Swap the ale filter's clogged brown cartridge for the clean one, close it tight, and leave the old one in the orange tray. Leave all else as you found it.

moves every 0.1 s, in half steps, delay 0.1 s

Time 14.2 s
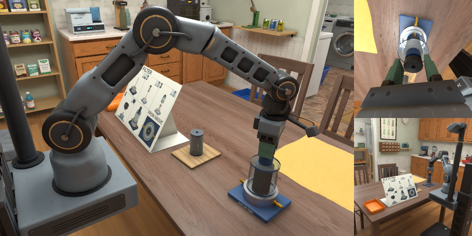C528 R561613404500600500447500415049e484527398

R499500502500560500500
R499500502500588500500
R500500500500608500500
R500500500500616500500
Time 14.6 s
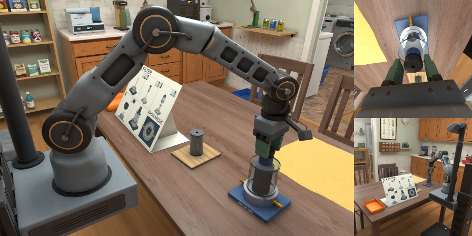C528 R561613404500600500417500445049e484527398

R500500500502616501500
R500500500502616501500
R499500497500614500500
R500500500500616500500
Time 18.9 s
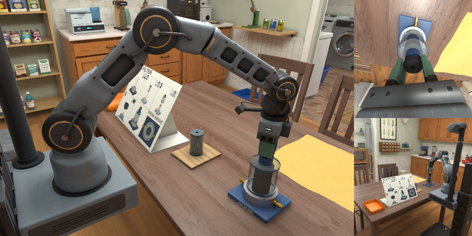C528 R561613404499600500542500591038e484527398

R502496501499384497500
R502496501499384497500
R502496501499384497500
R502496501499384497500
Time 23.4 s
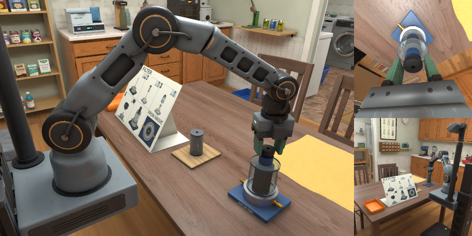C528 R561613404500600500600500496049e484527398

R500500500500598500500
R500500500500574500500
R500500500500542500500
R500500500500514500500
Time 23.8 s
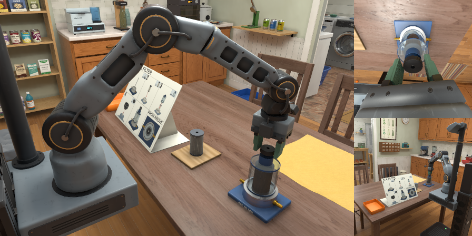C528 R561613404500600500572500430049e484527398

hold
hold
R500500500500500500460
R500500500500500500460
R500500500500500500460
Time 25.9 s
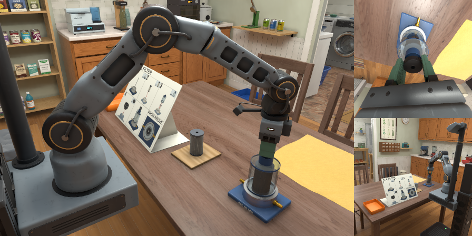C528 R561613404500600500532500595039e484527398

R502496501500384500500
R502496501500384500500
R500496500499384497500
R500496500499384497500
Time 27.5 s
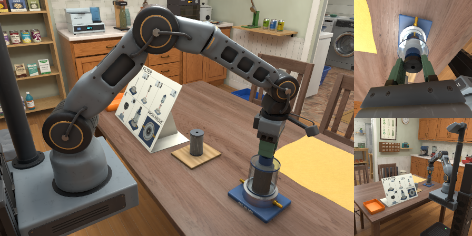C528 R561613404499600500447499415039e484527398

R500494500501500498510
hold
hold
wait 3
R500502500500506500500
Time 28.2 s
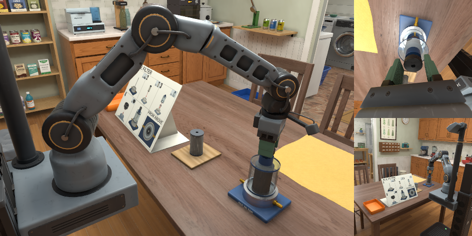C528 R561612404500600500447500415049e484527398

R500500500500530500500
R499500502500560500500
R499502502502588501500
R500502500502608501500
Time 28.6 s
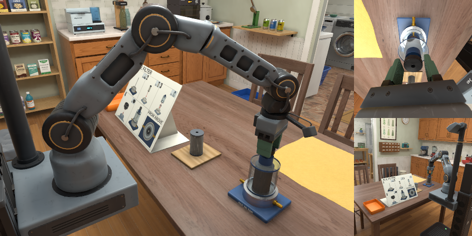C528 R561612404500600500429500430049e484527398

R501500498502616501500
R500500500500616500500
R500500500500614500500
R500500500502614501500
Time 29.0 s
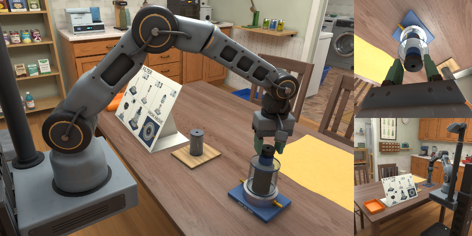C528 R561612404500600500400500508049e484527398

R500500500502616501500
R500502500502616501500
R500502500500614500500
R500500500500616500500
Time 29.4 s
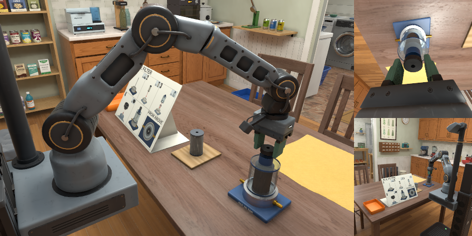C528 R561612404500600500443500582049e484527398

R499500502502616501500
R500500500502618501500
R501500498502616501500
R500500500500616500500
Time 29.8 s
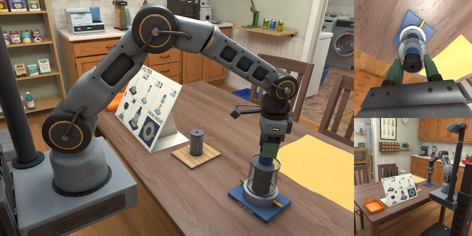C528 R561613404500600500527500596049e484527398

R500500500500616500500
R500500500502616501500
R500502500502618501500
R500502500500618500500
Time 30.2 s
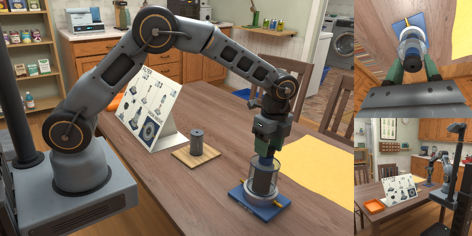C528 R561613404500600500592500540049e484527398

R500500500500616500500
R500500500500612500500
R500500500500598500500
R499500502500576500500
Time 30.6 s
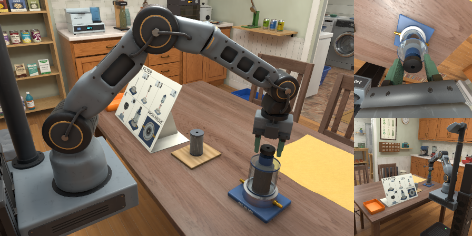C528 R561613404500600500589500454049e484527398

R500500500500544500500
R500500500
hold
hold
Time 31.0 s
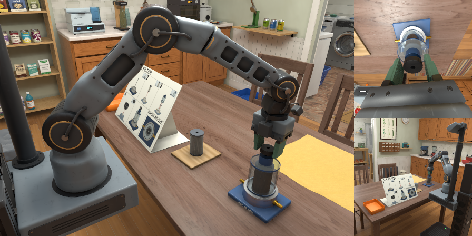C528 R561613404500600500567500426049e484527398

R500500500501500498460
R500500500501500498460
R500500500500500500460
R500500500
hold
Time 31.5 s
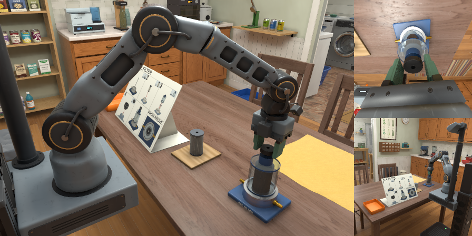C528 R561613404500600500567500426049e484527398

R500500500500500500460
R500500500500500500490
R500500500500500500490
R500498500500484500490
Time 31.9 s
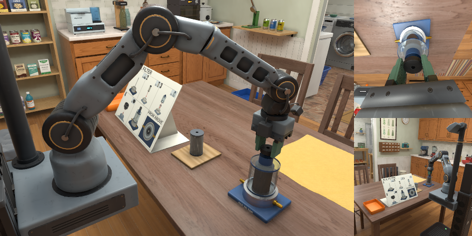C528 R561613404500600500567500426038e484527398

R500498500500454500500
R500498500500424500500
R500498500500400500500
R500498500498388499500
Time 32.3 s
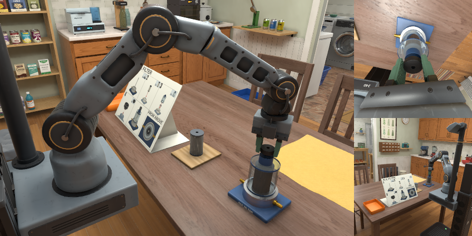C528 R561613404500600500592500460038e484527398

R500498500498384499500
R500498500498386499500
R501496498498384499500
R501496498498384499500
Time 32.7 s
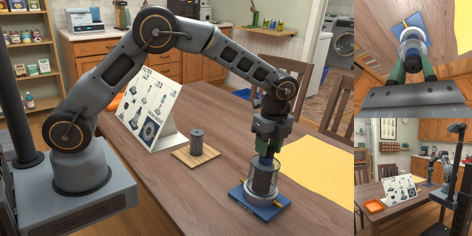C528 R561613404499600500589500546038e484527398

R501496498499386497500
R503496499499386497500
R502496501499382497500
R503496499499382497500
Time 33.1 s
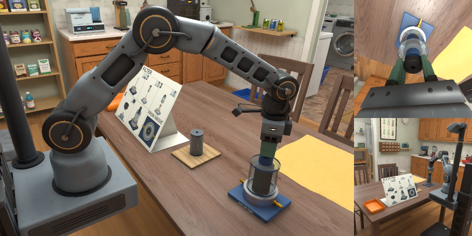C528 R560613404499600500522500598038e484527398

R503496499499384497500
R502494501499384497500
R502494501499382497500
R502494501501382498500
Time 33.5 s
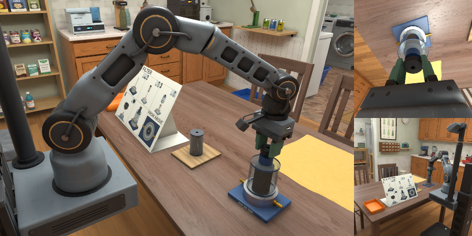C528 R561613404499600500437500578038e484527398

R502494501501384498500
R502494501501384498500
R502494501501384498500
R501492503501384498500
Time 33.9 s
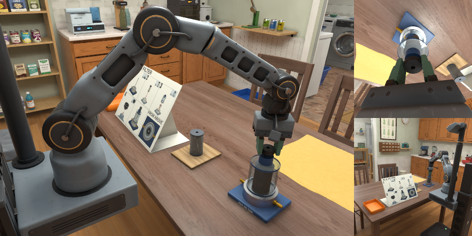C528 R561612404499600499400499501038e484527398

R499498502501384498500
R500500500500396500500
R500500500500412500500
R500502500500440500500
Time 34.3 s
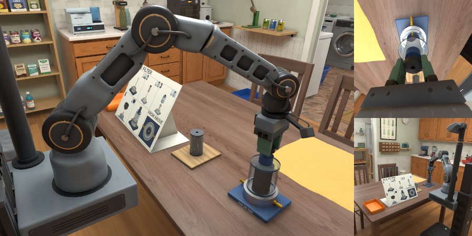C528 R561612404500600500432500427038e484527398

R500500500500474500500
R500500500500494500500
hold
hold
R500482500
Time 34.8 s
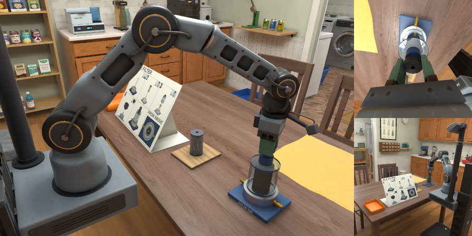C528 R561612404500600500447500415038e484527398

R497462501
R492446497
R487442498
R474458499
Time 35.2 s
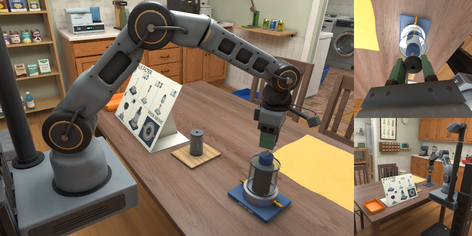C528 R560605404500600500447500415038e481524398

R461484497
R446518495
R437546493
R431562494
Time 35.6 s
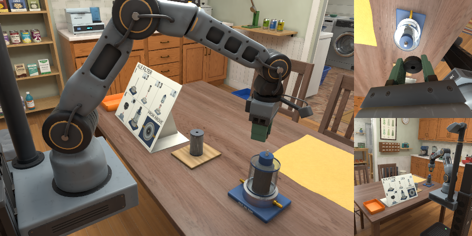C528 R552601403500600500447500415038e474519397

R430568493
R430572493
R432572493
R434574494
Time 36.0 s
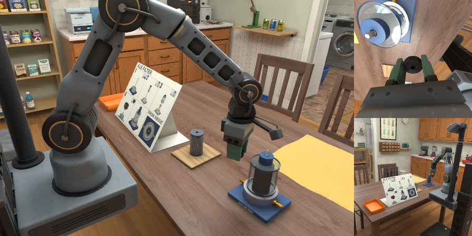C528 R536616402500600500447500415038e468515397

R437578493
R448584494
R459592496
R472592498500502500500
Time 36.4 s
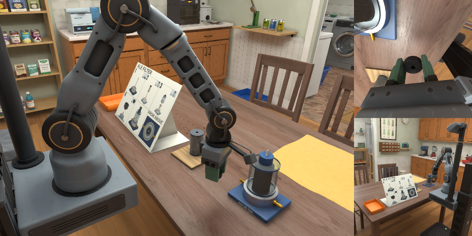C528 R523634401500600500447500415038e471517397

R484586499
R493568500
R498548499
R500532500
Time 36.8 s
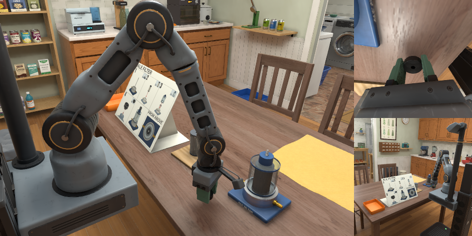C528 R518652401499600500446500416038e482525398

R500522500
R500512500
hold
hold
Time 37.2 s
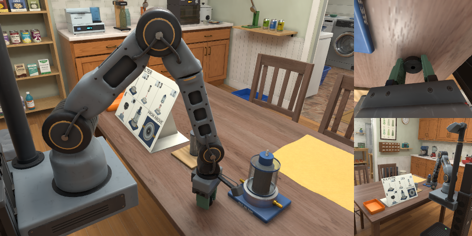C528 R518657401500600500446500416038e486529398

R500506500500500500524
hold
hold
hold
hold
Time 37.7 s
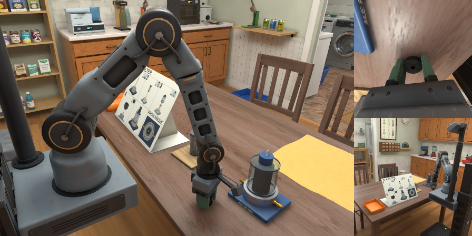C528 R518657401500600500446500416039e486529398

hold
hold
hold
R500486500
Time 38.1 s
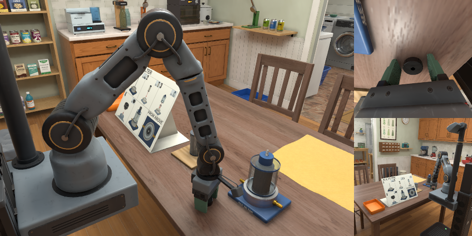C528 R518658401500600500446500416062e486529398

R500466500
R503442499
R506418502
R516404501
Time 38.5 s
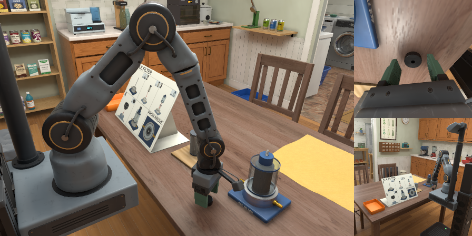C528 R519650401500600500446500416062e481524398

R529400503
R550404505
R566416506
R578422507
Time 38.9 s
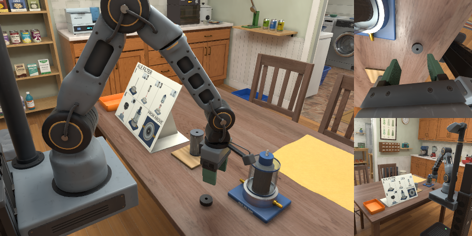C528 R525629401500600500446500416062e469516397

R582428507
R584432508
R586434508
R581442509
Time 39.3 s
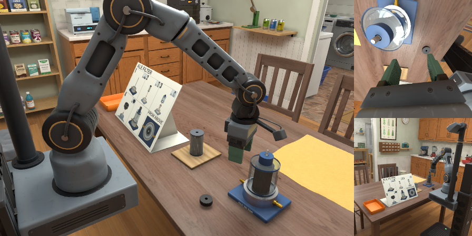C528 R543613403500600500446500416062e471517397

R568458507
R553486504
R537522503
R521550502
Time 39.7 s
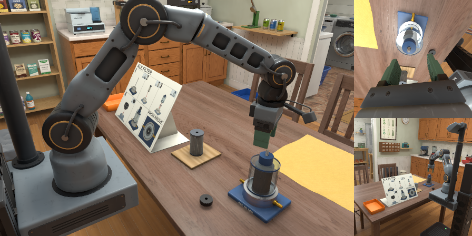C528 R558604404500600500446500416062e479523398

R507566500
R500562500
R500548500
R500528500
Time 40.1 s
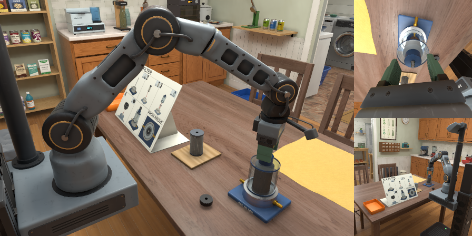C528 R561616404499600500446500416062e485528398

R500512500
hold
hold
R500500500500500500460
R500500500500500500460
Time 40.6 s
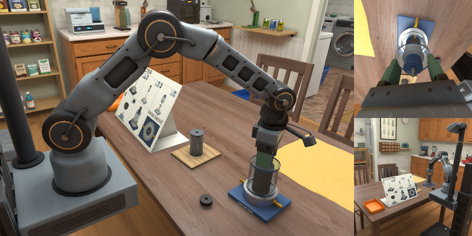C528 R561620404500600500446500416062e487529398

R500500500500500500460
R500500500500500500460
R500500500500500500460
R500500500500500500460
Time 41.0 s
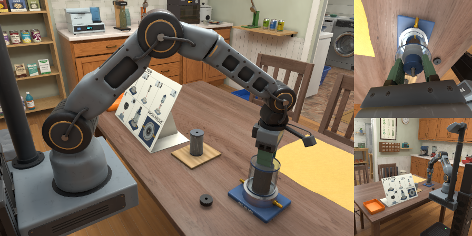C528 R561620404500600500446500416039e487529398

R500500500500500500490
R500500500500500500490
R500496500500500500490
R500480500
R500458500
R500434500
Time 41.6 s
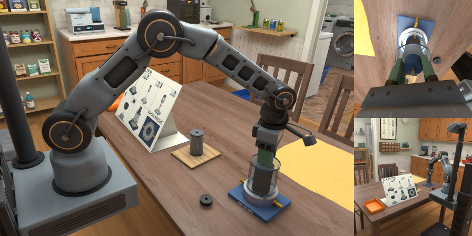C528 R561618404500600500446500416039e486529398

R500412500
R497398501
R497394501
R500390500
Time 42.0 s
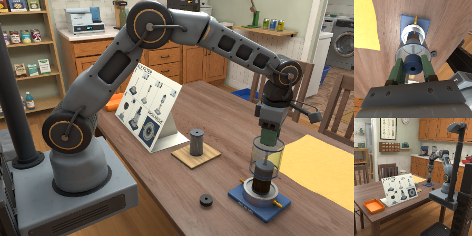C528 R561601404500600500446500416039e480524398

R500394500500498500500
R501398503
R499410509500498500500
R497440522500496500500
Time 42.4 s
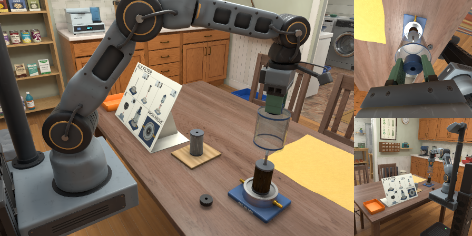C528 R561577404500600500447500415039e476520397

R496472534500492500500
R495510550500490500500
R496544563500488500500
R496568567500486500500
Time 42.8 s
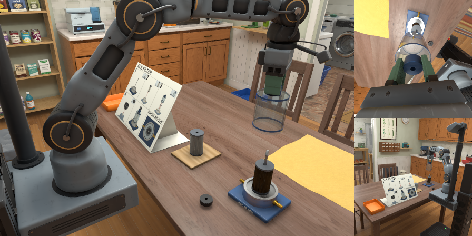C528 R560570412500600500451500413039e476520400

R494578569500484500500
R492580572502484501500
R492580572502486501500
R493582570500486500500
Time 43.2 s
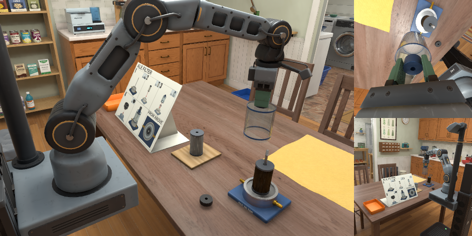C528 R559586427500600500462500408039e478523406

R495584564500486500500
R495590557500488500500
R496594545501490498500
R498598532501492498500
